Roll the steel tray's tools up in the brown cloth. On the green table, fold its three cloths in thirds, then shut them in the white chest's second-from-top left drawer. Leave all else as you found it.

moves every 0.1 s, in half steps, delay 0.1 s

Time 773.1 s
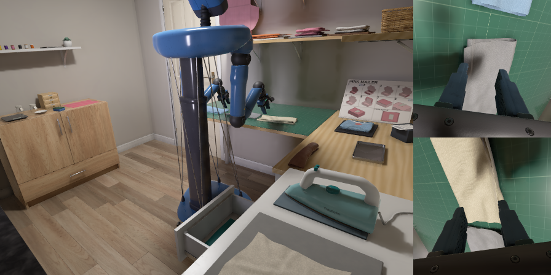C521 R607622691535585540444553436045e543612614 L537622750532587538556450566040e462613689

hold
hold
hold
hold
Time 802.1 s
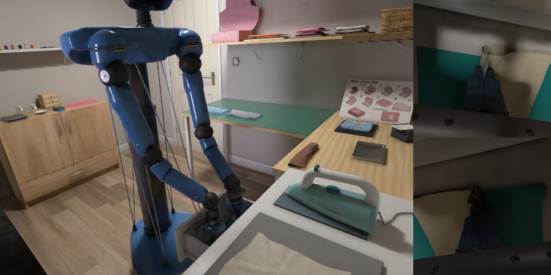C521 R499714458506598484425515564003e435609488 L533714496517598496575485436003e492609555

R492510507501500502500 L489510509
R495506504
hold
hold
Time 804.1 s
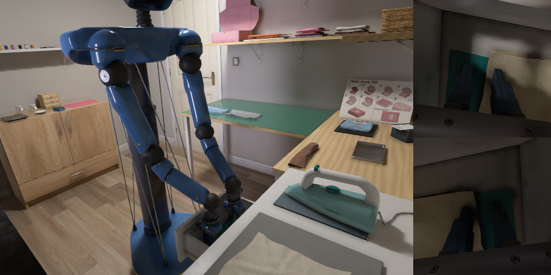C521 R492714464490599497424495565028e437608487 L525714503502600510576505435028e493608554

hold
hold
R503480497499500498500 L505480496
R506458495497500497500 L508458493497500497500
R508448493497500497500 L506448495
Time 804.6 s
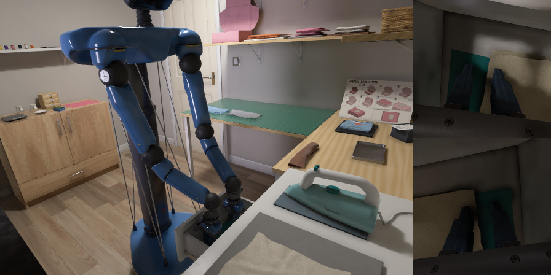C521 R492713464491599496424495565028e436608488 L525713503502599510576505435028e492609554

R506446495497500497500 L506446495497500497500
R508438493498500494500 L508438493495500497500
R509432492498500494503 L508432493495500497503
R509426492498500494500 L508426493495500497500
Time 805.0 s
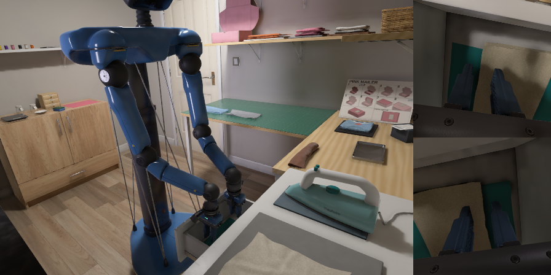C521 R494700463494600494424499565028e428611490 L527700501505600507576501435028e488611562

R508422493498500491504 L509422492492500497505
R508422493498500491500 L509422492492500497500
R509422492499500493500 L509422495495500497500
R508422493499500493500 L508422493495500497500
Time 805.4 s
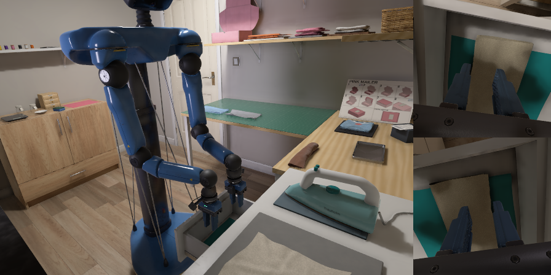C521 R496681461501600492424506565032e421612493 L529681499508600500576495435033e485612568

R508422493498500494500 L506422495493500498500
R505422496496500493500 L503422497492500497500
R502424499495500491503 L502422499492500494500
R497424500494500490500 L500424503492500491500
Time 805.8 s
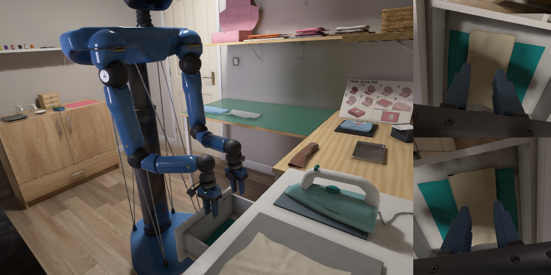C521 R497664460507599490425511565032e418612494 L530664498510599495576489436033e484613571

R496424501494500490500 L498424504492502491500
R496424501495500491500 L500424503491502492500
R497424500495500491503 L498424501492500494500
R497424500492500491500 L498426504492500494500
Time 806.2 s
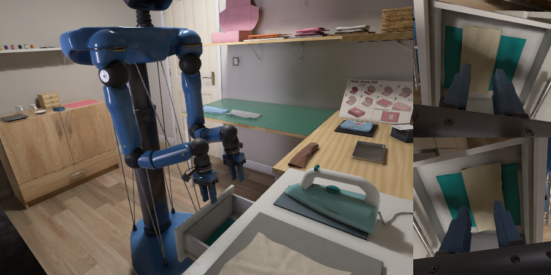C521 R496649460514598486426519564035e416613494 L530649499516598488574480436033e482613573

R496424501492498491500 L500424503491500492500
R497424503494498490500 L498424504491500492500
R498430501495500491500 L497430503493500492500
R498458501 L498458501496500495500
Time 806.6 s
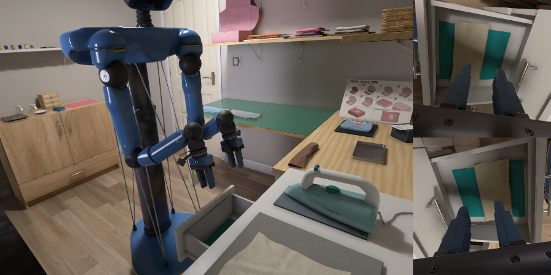C521 R496632460521596481427528562035e416613494 L530632500522596482573472438033e482613572

R500486500499500498500 L502486499
hold
hold
hold
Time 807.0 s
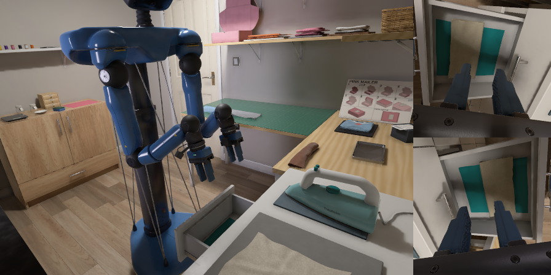C521 R496626460523595480428531562035e417613494 L530626500523595480572469438033e483613571

B500503505
B501507514
B501512524
B502517534
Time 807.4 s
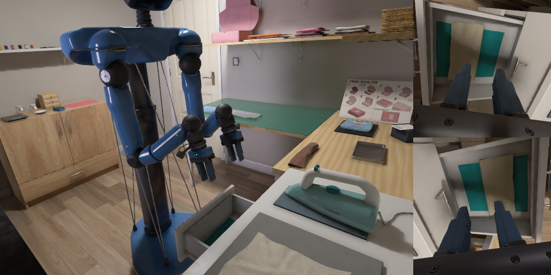C521 R498626462524595480427531560035e419613495 L531626502524595481573469440033e484613573

B502521543
B502525551
B502529558
B502532565
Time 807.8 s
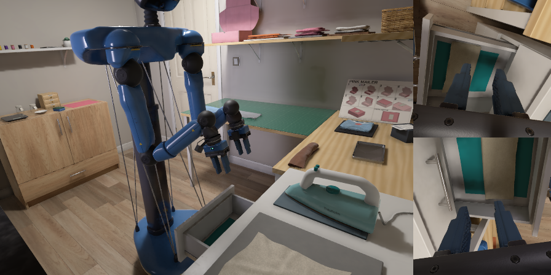C521 R518626481527595484418531549035e438613503 L545626526527595484582469451033e487613591

B502534570
B502536574
B502538577
B501539579
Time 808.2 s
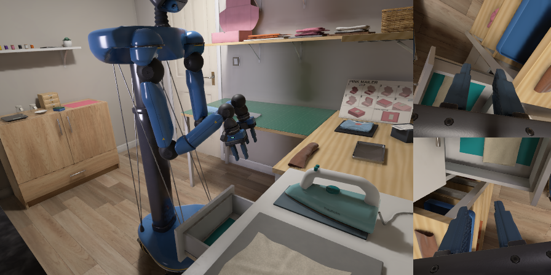C521 R539626509529595489411531532035e454613514 L557626558529595490589469468033e488613609

B501539579
B502538577
B502536575
B502534572
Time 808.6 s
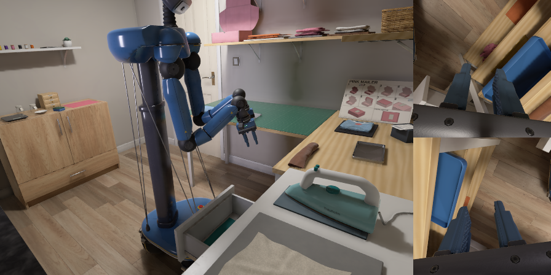C521 R558626556531595497405531507035e477613539 L562626608531595497595469493033e481613640

B502532567
B502530560
B502526553
B502522546
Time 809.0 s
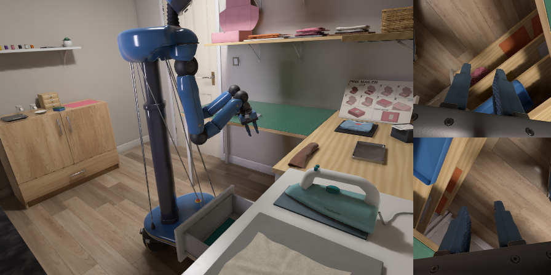C521 R564626591531595503406531488035e487613559 L558626644531595504594469512033e473613659

B502518538
B501514528
B501509518
B501504508
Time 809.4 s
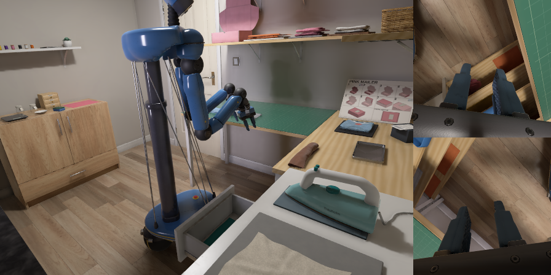C521 R564626610530595506407531479035e490613567 L553626661530595507593469521033e468613666

B503501505
B507501510
B513503520
B519505529
